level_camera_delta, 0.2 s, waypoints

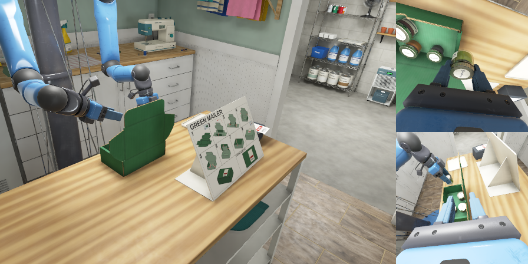R -257 425 865, 54 49 68, 78 2 -63, 36. L -159 581 1134, 28 94 -21, 60 0 80, 49. Base. Camera 711, 4 48 88, 100 -8 0

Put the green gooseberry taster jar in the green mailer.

R500500500 L460500453500502501488 B500500500
